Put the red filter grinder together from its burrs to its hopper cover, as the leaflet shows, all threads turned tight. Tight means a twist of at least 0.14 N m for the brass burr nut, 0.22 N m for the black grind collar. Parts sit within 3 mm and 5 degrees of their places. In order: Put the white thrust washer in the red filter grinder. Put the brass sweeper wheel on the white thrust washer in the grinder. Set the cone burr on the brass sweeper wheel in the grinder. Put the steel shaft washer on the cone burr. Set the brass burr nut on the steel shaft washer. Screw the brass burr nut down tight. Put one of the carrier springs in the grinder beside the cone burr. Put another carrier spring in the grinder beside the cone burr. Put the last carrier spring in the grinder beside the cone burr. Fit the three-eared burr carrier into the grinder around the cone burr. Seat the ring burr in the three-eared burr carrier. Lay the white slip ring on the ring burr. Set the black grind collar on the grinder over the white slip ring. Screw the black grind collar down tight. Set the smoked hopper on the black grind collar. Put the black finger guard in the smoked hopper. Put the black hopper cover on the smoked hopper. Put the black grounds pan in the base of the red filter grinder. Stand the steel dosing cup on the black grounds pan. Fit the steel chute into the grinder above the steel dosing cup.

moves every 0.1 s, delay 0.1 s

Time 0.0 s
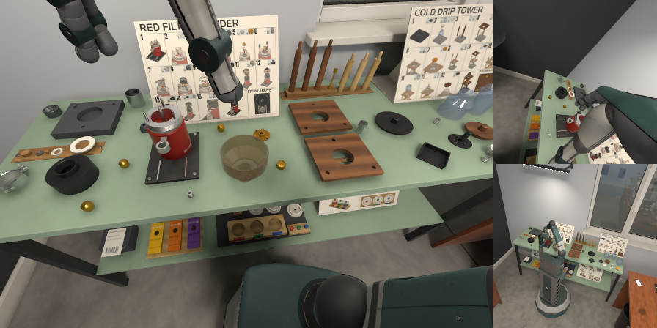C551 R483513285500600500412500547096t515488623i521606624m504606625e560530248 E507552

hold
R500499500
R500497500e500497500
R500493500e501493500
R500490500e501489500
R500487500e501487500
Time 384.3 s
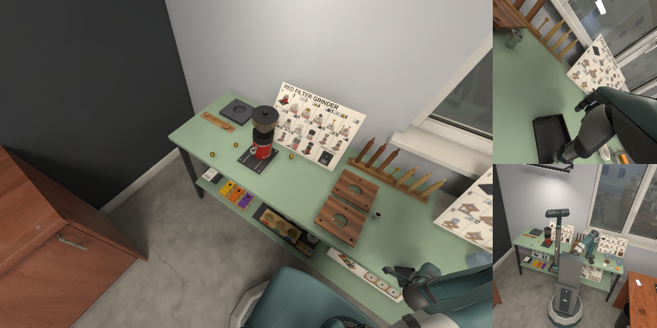C554 R649702275529596499581476554053t515500624i515593625m506543574e619570260 E537554

R496500503489488495500
R496500503488488494500
R496501503488487494500
R496501502488488494500
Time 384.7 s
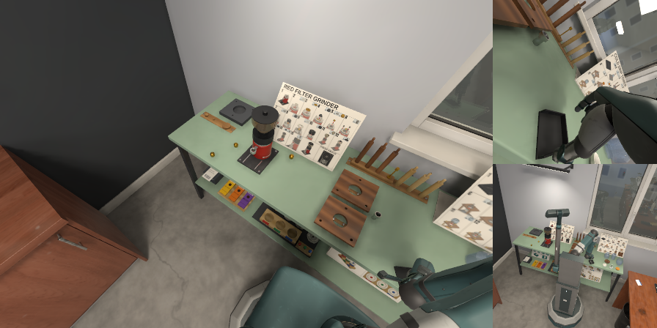C554 R648702276537592489569480569053t515500624i515593625m506543574e618570262 E537554

R496501502488488494500
R496501502488488494500
R496501502489488494500
R496501502489488494500
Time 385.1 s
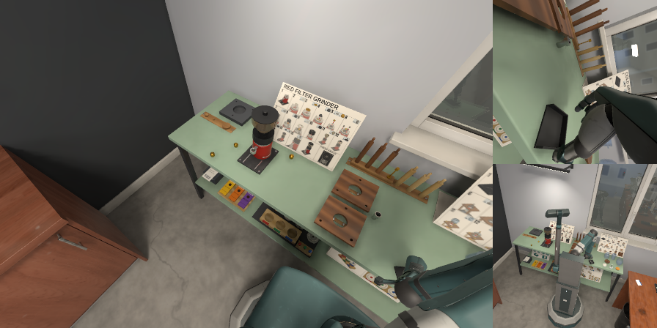C554 R647702276550585481551489585053t515500624i515593625m506543574e618571264 E537554

R496501502489489494500
R497501501491491495500
R498500501494493496500
R499500501497496498500
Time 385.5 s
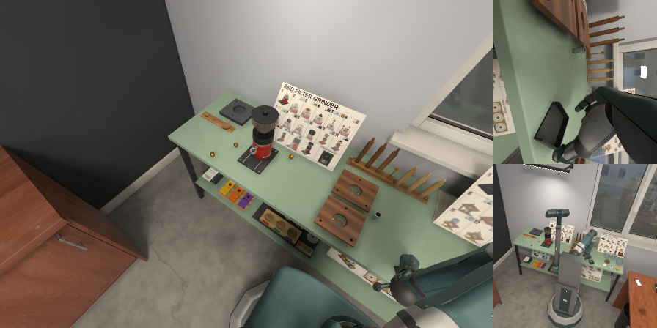C554 R646702276560577477537499593053t515500624i515593625m506543574e617572266 E537554

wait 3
R500500500500500500500
R500500499501502501500t500512500i500489500
R502500499504505503500
R503499499507508505500t500511500i500489500
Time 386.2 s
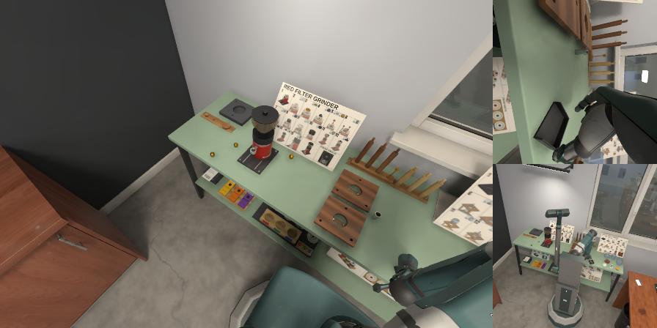C554 R646702277560576477536500593050t515502624i515591626m506543574e617572266 E537554

R504499499509510507500t500510500i500489500
R504499499510511508500t500510500i500488500
R504499499510512507500t500509500i500488500
R505500498511513507500t500509500i500494500
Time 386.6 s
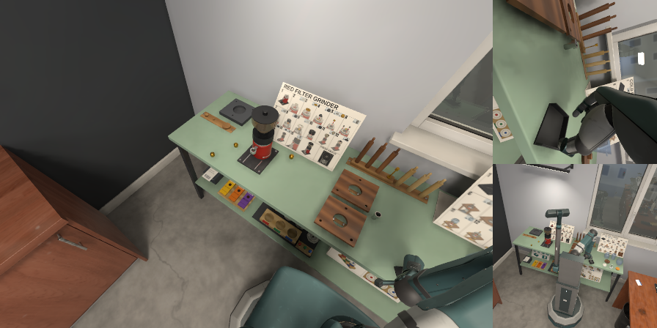C554 R647702276549584479549492587028t515517625i515575626m506543574e617570264 E537554

R505500498510513508500t500509500i500494500
R504500498510513508500t501501499i501495499
R504500498510513507500t501506499i502489498m500500498
R504500498510513506500t500501499i500497499m500501500
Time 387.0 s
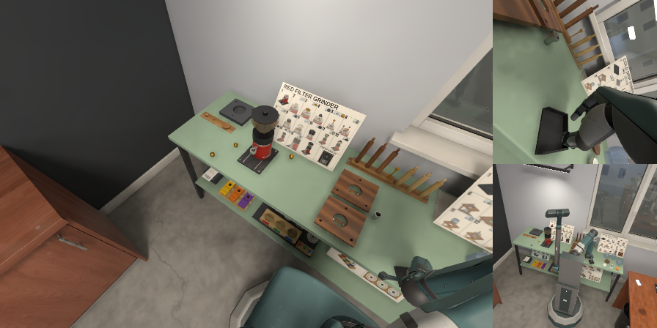C554 R648702276537591484564487576015t515526625i515568626m506543574e617568262 E537554

R505500498510513506500t500508499i500494499m500500499
R504500498510513507500t499501501i499504501m500500501
R504500497510513507500t500502500i500498500
R504500497510513506500t500498501i500504501
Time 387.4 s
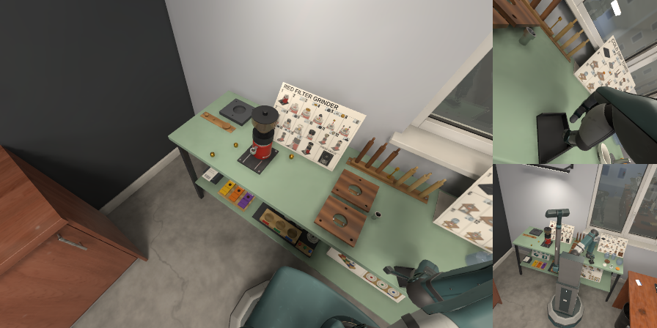C554 R649703275524597494581484557007t515530624i516561624m506544573e618568260 E537554

R504500497510513506500
R504501497510513507500
R504501497510514507500
R504501497510514506500i499501500
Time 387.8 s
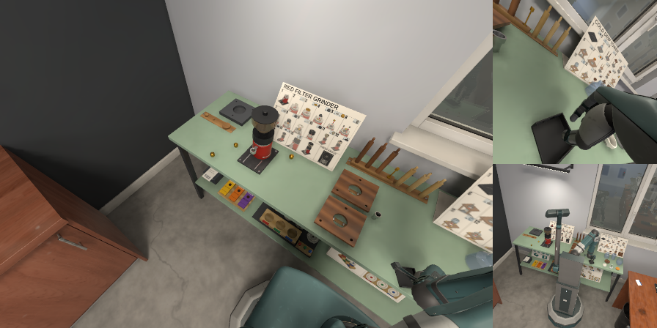C554 R651703275514599505592485537011t515529624i516565625m506544574e618567258 E537554

R503501497510514506500
R503501497510513506500
R503501497510513505500
R503501497510513505500
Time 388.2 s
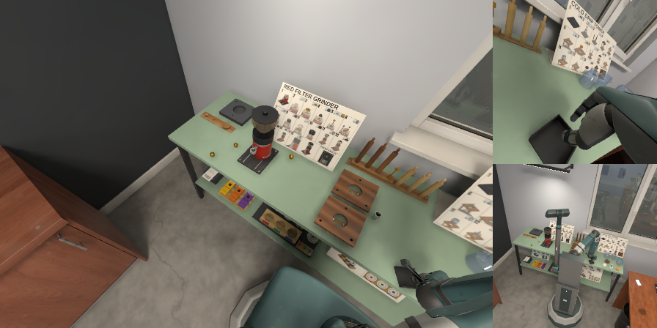C554 R652703274507598519598490515011t515528625i515565625m506544574e619567256 E537554

R503501497510513506500
R503501497508512505500
R503501497506509504500
R502500498504506502500
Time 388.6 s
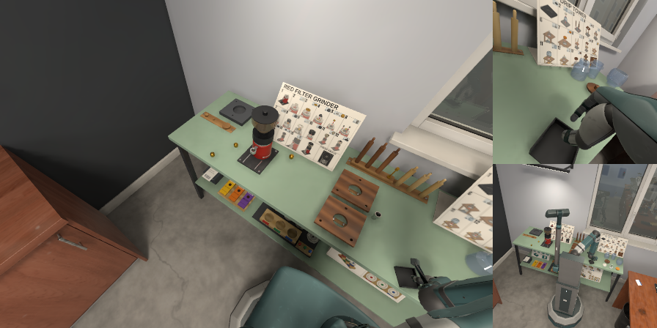C554 R653704274504595531600497495011t515528625i515565625m506544574e620568254 E537554

R501500499502503501500
R500504500
R500511500
R500513500
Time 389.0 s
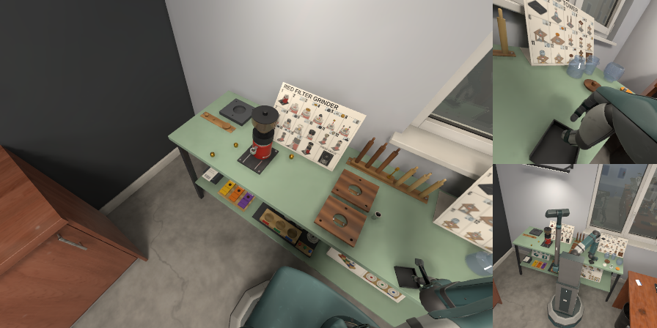C554 R654705273504594535599500489011t515528625i515565625m506544574e621568254 E537554

hold
hold
hold
Rt500506500i501495500
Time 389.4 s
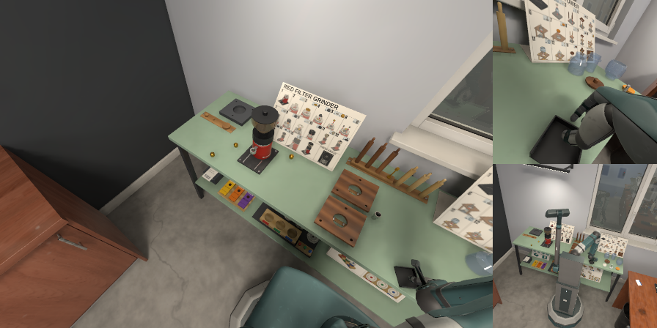C554 R654708273504594535599500489011t515528625i515565625m506544574e622572255 E537554

hold
hold
Rt500505500i500495500
Rt500505500i500495500
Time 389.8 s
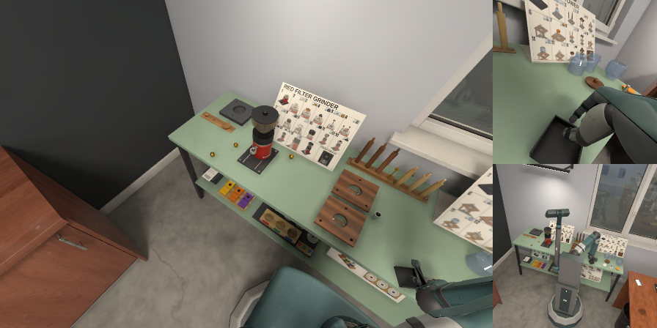C554 R654708273504594535599500489004t515534625i516561625m506544574e622572255 E537554

Rt500505500i500495500
Rt500505500i501495500
Rt500505500i501495500
R499501499501501500500i501495500
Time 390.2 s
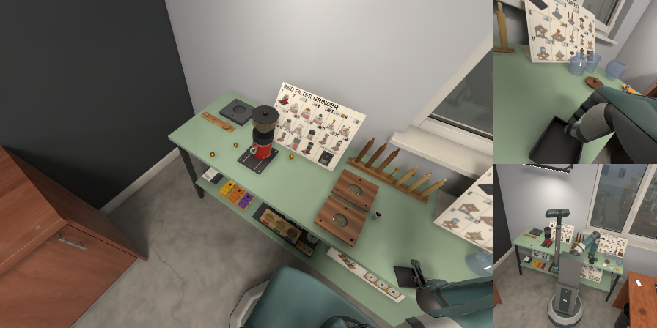C554 R654708273504594535599500489000t515539625i516556626m506544574e622572255 E537554

R499501498503504499500t500506497i501494497m500500499
R499501498505506499500t501512495i502488495m500500497
R499501497507508499500t501516493i502485493
R499500496509509498500m500500497
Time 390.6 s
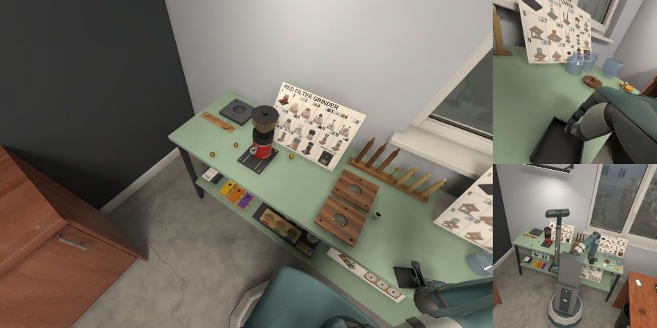C554 R653708273506592539599500484000t515540624i517554625m506544573e623573254 E537554

R498501496509509498500i503485494m500500497
R498501497508507498500m500500497
R499501498506506498500t502514495m500500497
R499501498504504499500t501507498i501492497m500500499
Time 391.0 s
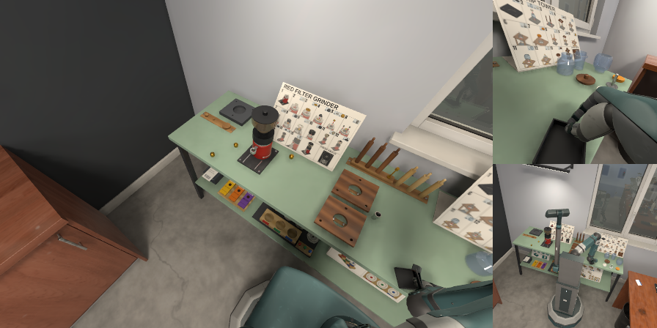C554 R653708272514586548596500472000t515542624i517554626m506544569e625577254 E537554

R500500499t499500500i499499500m500500502
Rt499498500i498502500
Rt499496500i498504500
Rt500492500i498508499m500500502
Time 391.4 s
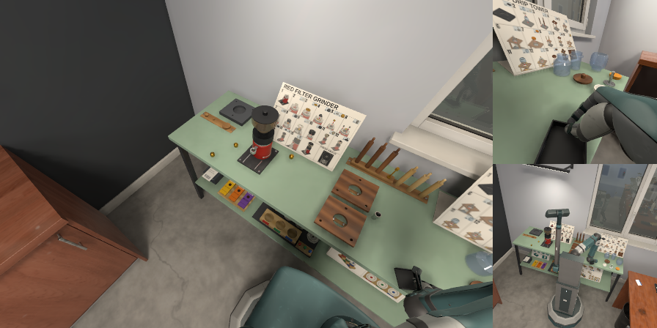C554 R653708271517584551595500468000t515540624i517555626m506544569e626578254 E537554

Rt501491500i499508499m500500502
Rt500494500i499505500m500500502
Rm500500502
R500494500t500489500i500510500m500500502
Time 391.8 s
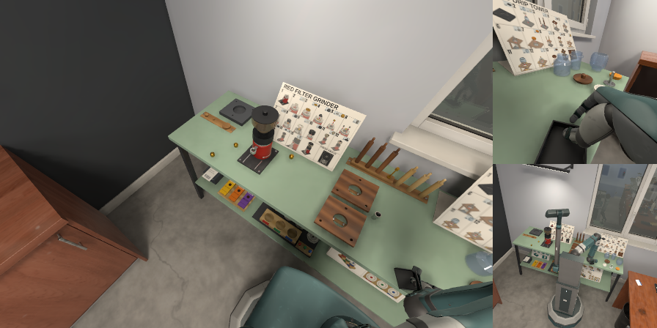C554 R653708271517584551595500469007t515532624i515562625m506544572e626578254 E537554

R500484500499499499500t500477500i499522500
R499482501497497498500t500471500i499529500
R498489502494494497500t500478500i500522500
R498495502491491497500
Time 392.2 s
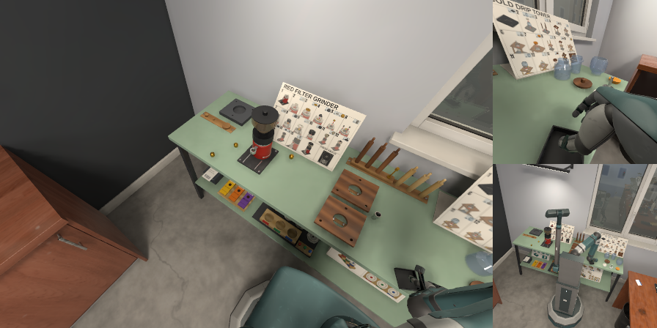C554 R653703271517585550596498471035t515513625i514582626m506544574e623573253 E537554

R498498503489489496500
R498499503488488495500
R498499503488487495500
R498499503488487495500
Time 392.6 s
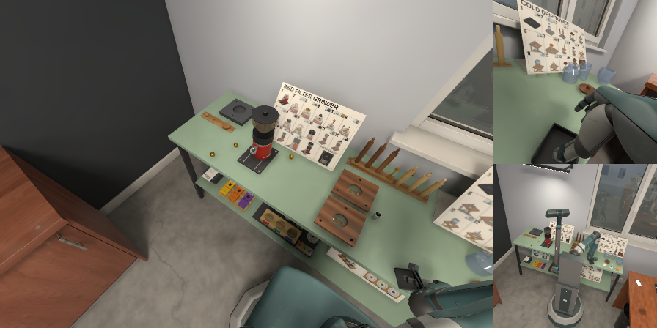C554 R652702272515591539599489487053t515501624i515593625m506544574e622571254 E537554

R497500503489488495500
R497500503489488495500
R497500503488487495500
R497499503488487494500
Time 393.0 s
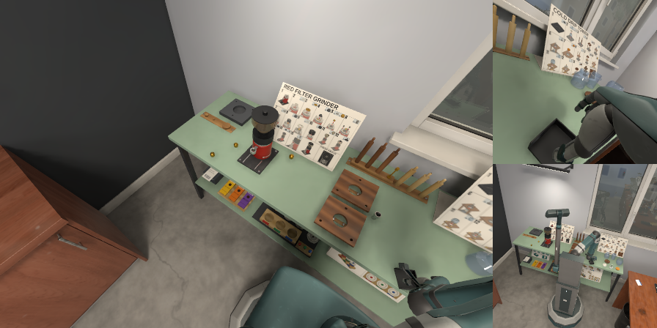C554 R651702272516595525598481509053t515500624i515593625m506544574e621570255 E537554

R497499503489488494500
R496500503489488495500
R496500503489488495500
R496500503489488494500
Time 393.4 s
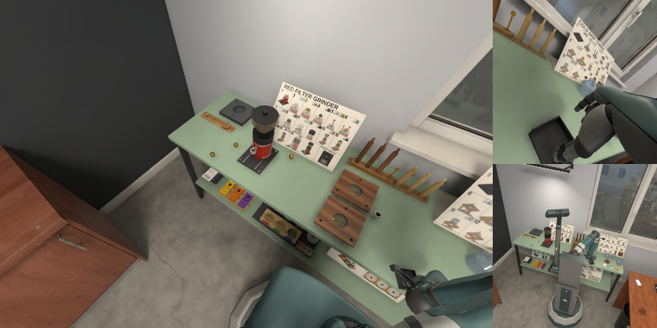C554 R650702273521597511592476531053t515500624i515593625m506544574e620570257 E537554

R496500503488487494500
R496501503488487495500
R497500503489488494500
R497500503489488494500
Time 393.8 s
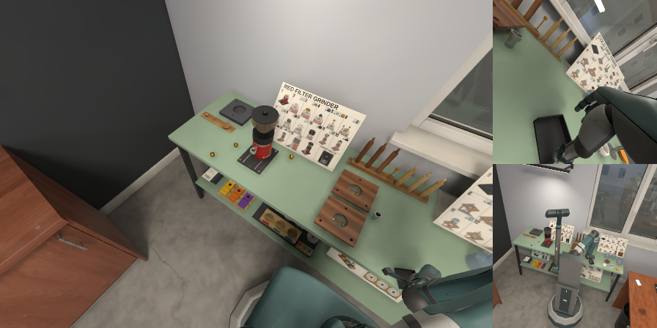C554 R649702273527596500584476549053t515500624i515593625m506544574e619570259 E537554

R496501503489488494500
R496501502489488494500
R496500502488488494500
R496500502488488494500
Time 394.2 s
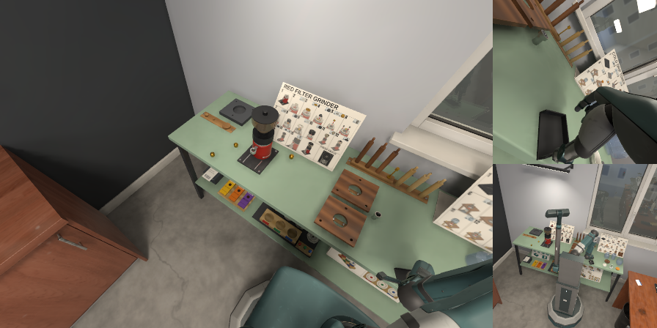C554 R647702274538592489569480569053t515500624i515593625m506544574e619571261 E537554

R496501502489488493500
R496501502489488493500
R496501502489488494500
R495501502489488494500
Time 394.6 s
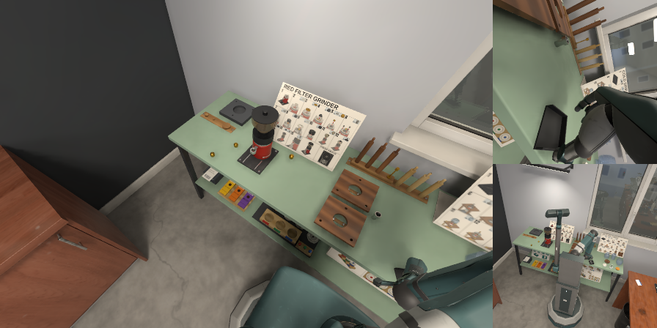C554 R646702275550584481553487584053t515500624i515593625m506544574e618572264 E537554

R496501501489489493500
R497501501490490494500
R497501501492492495500
R498501501495495497500
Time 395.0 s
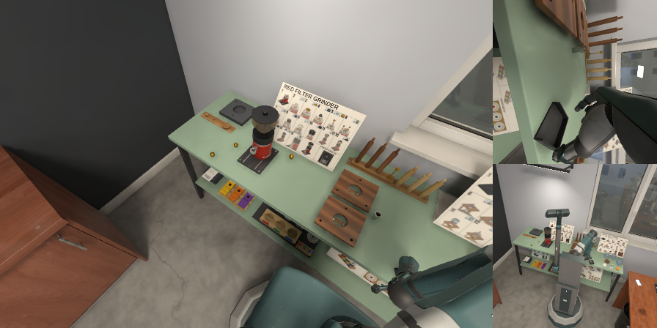C554 R645702275561576478537497593053t515500624i515593625m506544574e618573266 E537554

hold
R500500500
hold
hold
R499506497
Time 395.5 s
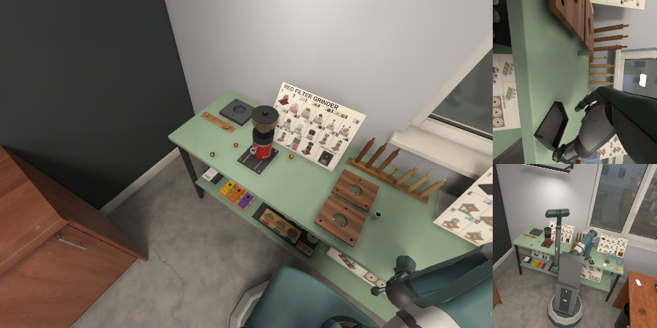C554 R644702275564573477533500594053t515500624i515593625m506544574e618574267 E537554

R498512494500501500500
R499514496
R500512499
R500507500
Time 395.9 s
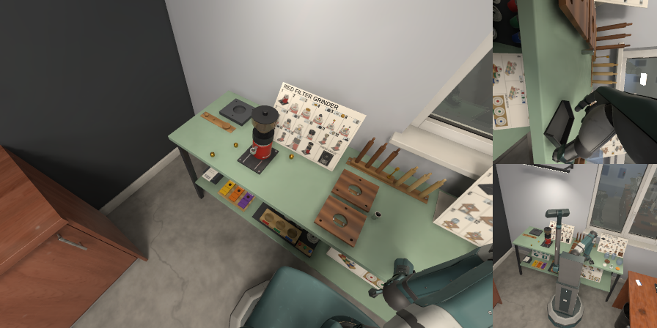C554 R644706274564573476534500594053t515500624i515593625m506544574e620579267 E537554

hold
hold
R500500500t500505500i500496500
hold
Ri500496500
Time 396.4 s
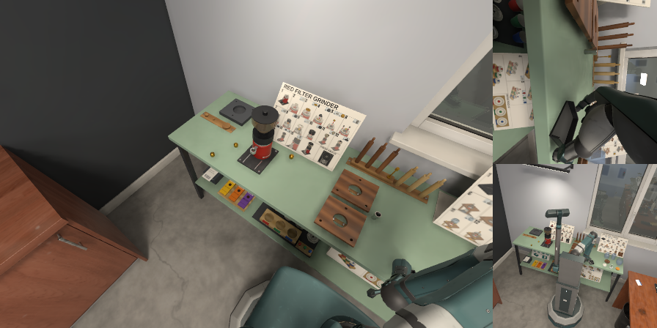C554 R644708274564573476534500594052t515501624i515593625m506544574e621581268 E537554

Rt500504500i500496500
Rt500504500i500495500
Rt500504500
hold
Rt501509500i501492500m500500497
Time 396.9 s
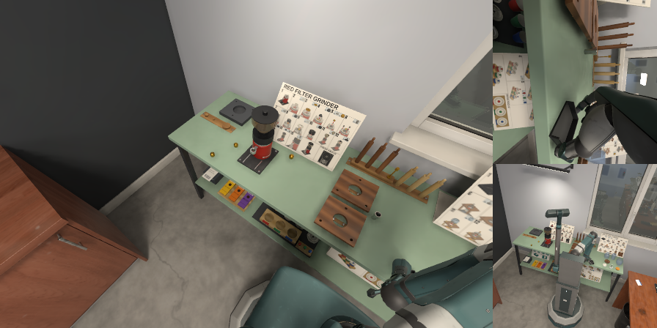C554 R644708274564573476534500594045t515506624i515588625m506544574e621581268 E537554

R500500500501501500500t501513500i501487500
R501500500502502503500m500500497
R502499501502504507500t501514499i501486499m500500497
R504499502504507510500m500500497
R505499503505509511500m500500497
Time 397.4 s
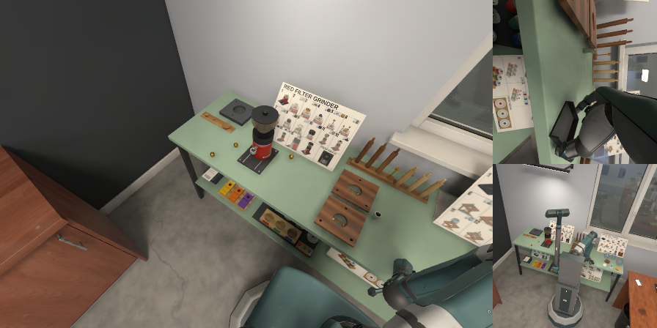C554 R644708274560576476537500593043t515507624i515587625m506544570e621579267 E537554

R505498503506510512500m500500497
R505499504506511512500
R505499504506511511500i500486500m500500497
R504499503506510509500
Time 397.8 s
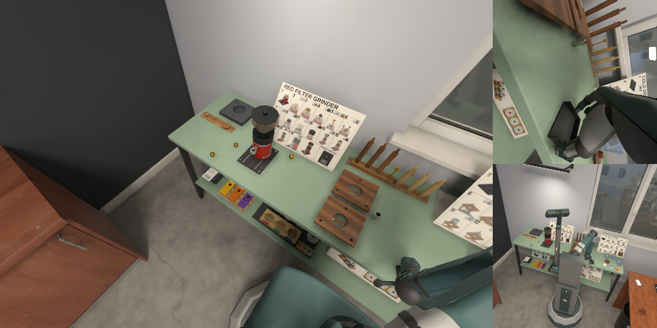C554 R646708275542587475550500586043t515507624i516586625m506544567e618572265 E537554

R504499503505509507500m500500497
R503499503504507505500t501510500i501490500
R501500502502504503500t500503500i501497500m500500501
Rt500499500i500501500
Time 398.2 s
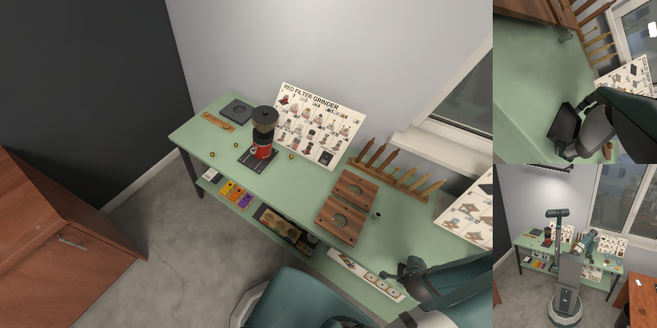C554 R647708277529593478561500579043t515507624i515587625m507544563e617569263 E537554

R500500500t500497500i500503500
Rt500496500i500504500
hold
Rm500500502
Rm500500505
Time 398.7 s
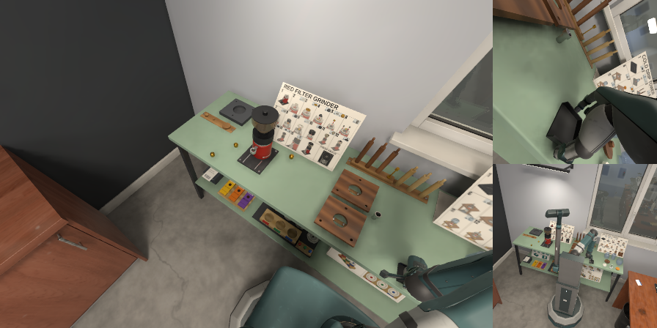C554 R647708277528594478562500578049t515503624i515591625m506544565e617569263 E537554

Rm500500506
R499500500499498498500i500499500m500500506
R499500500498495496500m500500504
R499501501496493494500m500500503
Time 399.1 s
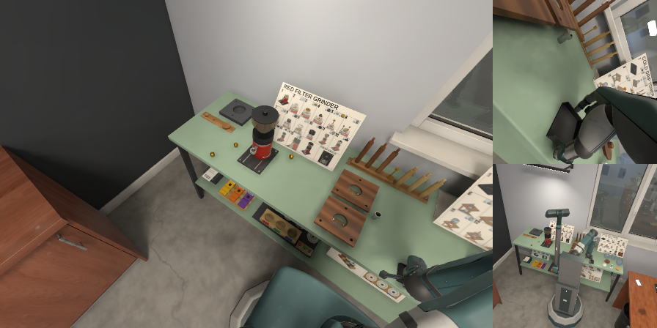C554 R647708277529593478561500579050t515503624i515591625m506544571e617569263 E537554

R498501501495492493500
R498501500495492493500
R498500500496492493500
R499500500496493494500
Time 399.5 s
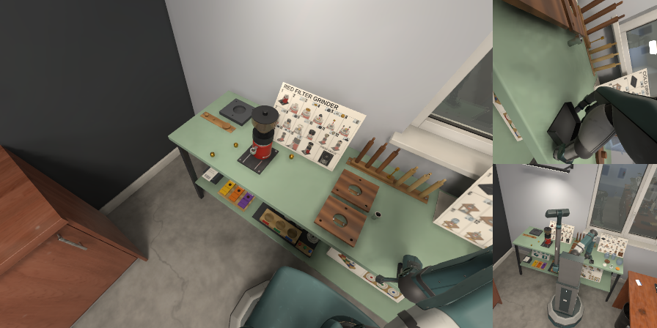C554 R647708277542588476550500586049t515503624i515591625m506544574e618572265 E537554

R500501500497495496500
hold
R500500500500499499500
hold
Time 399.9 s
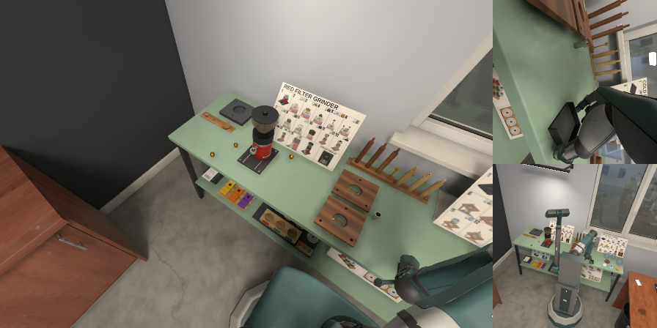C554 R647708277547585476545500589049t515503624i515591625m506544574e618573266 E537554

Rt500506500i500495500
hold
Ri500495500
Rt500501500i500499500
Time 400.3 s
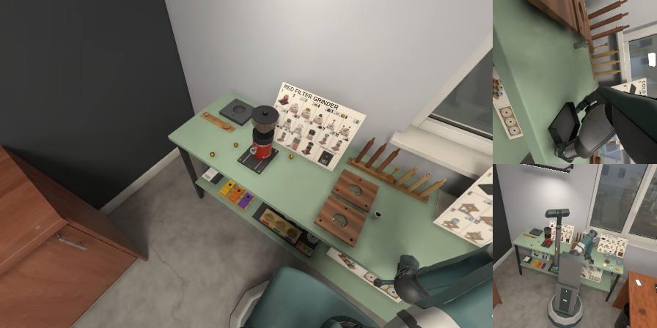C554 R647708277548584476545500589043t515507624i515586625m506544574e618574266 E537554

Rt500505500i500494500m500500499
Rt501511500i501489500m500500497
Rt501514500i501486500
Rm500500497
Rt500515499i501486499m500500497
Rm500500497
Rm500500497
Rm500500497
hold
R500492500m500500497
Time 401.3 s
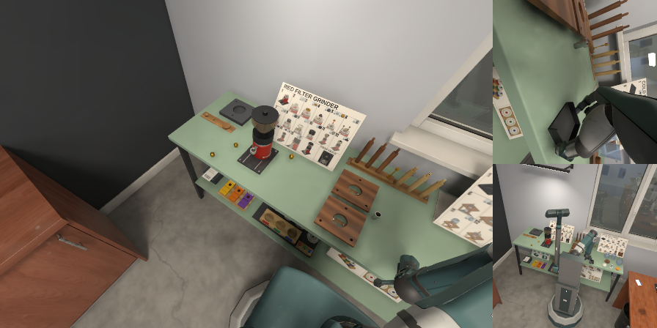C554 R647708277548584476545500589042t515508624i515586625m506544567e618574266 E537554

R499479501
R494467506500498500500
R488459513500495500500t501514499m500501498
R480460522500492500500
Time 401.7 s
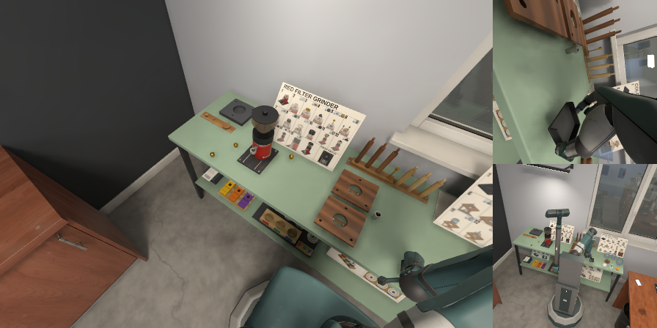C554 R645698279548584477543500590042t515508624i515586625m507544565e613565265 E537554

R472468530500488500500
R467477537500486500500
R464484540500485500500
R463490541500484500500
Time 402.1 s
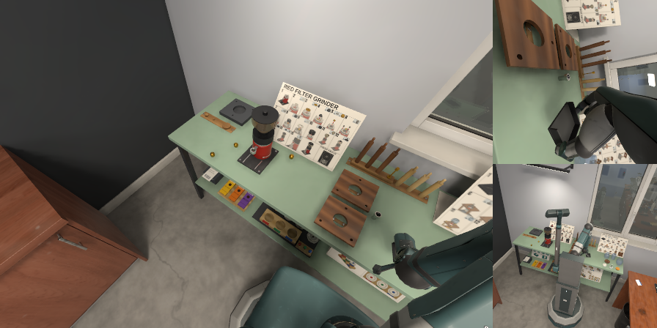C554 R633685292552584486526500597042t515508624i515585625m507545563e598551267 E537554

R462495542500484500500
R461499542500484500500
R461501543501484500500
R461502543501485501500
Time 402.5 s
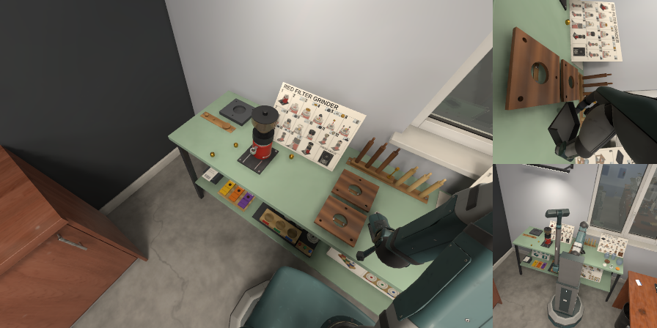C554 R617682310555584498503501600042t515508624i515585625m507545563e587548274 E537554

R460503543500485501500
R459504542500485500500
R458504542501485500500
R457504540501486500500
